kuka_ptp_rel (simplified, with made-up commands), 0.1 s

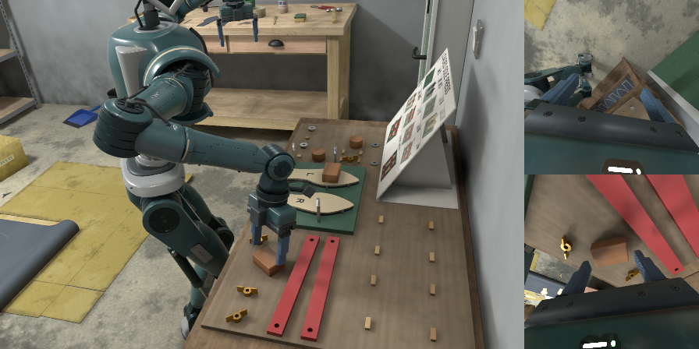R joints 70 125 -99 127 -99 73 -13, 128 -513 63, -17 -6 -98, 29 -96 1, 78. L joints 98 73 -70 120 -74 113 133, 347 322 286, 0 1 -100, 99 -12 -1, 110. Torso joints 429. Base. Camera -94 -1243 730, 25 81 -53, 94 -34 -8

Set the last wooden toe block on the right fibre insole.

R: PTP_REL {A1 -0.14, A2 -0.39, A3 -0.63, A4 -0.17, A5 -0.43, A6 -0.64, A7 0.32}
